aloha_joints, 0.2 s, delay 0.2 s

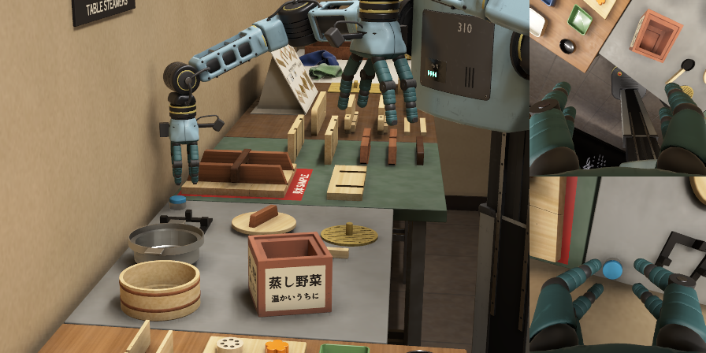R joints 81 80 -102 78 -87 69 106, 425 -541 930, -1 0 -100, 31 95 0, 39, tips 19 -28 131, 19 28 131, -19 28 131, -19 -28 131. L joints 108 47 -82 116 -70 103 -18, 385 144 1201, 0 0 -100, 0 -100 0, 112, tips 19 66 131, 19 -66 131, -19 -66 131, -19 66 131. Torso joints 791. Base. Camera 1153 1245 1471, -44 -85 -27, -89 46 -1
[1.878, 0.821, -1.436, 2.025, -1.220, 1.792, -0.312, 1.00, 0.019, 0.066, 0.131, 0.019, -0.066, 0.131, -0.019, -0.066, 0.131, -0.019, 0.066, 0.131, 1.407, 1.402, -1.786, 1.368, -1.517, 1.200, 1.844, 0.35, 0.019, -0.028, 0.131, 0.019, 0.028, 0.131, -0.019, 0.028, 0.131, -0.019, -0.028, 0.131, 0.791, 0.000, 0.000, 0.000]

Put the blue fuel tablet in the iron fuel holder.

[1.878, 0.821, -1.436, 2.026, -1.219, 1.793, -0.311, 1.00, 0.019, 0.066, 0.131, 0.019, -0.066, 0.131, -0.019, -0.066, 0.131, -0.019, 0.066, 0.131, 1.373, 1.346, -1.785, 1.261, -1.486, 1.167, 1.963, 0.35, 0.019, -0.027, 0.131, 0.019, 0.029, 0.131, -0.019, 0.029, 0.131, -0.019, -0.028, 0.131, 0.791, 0.000, 0.000, 0.000]
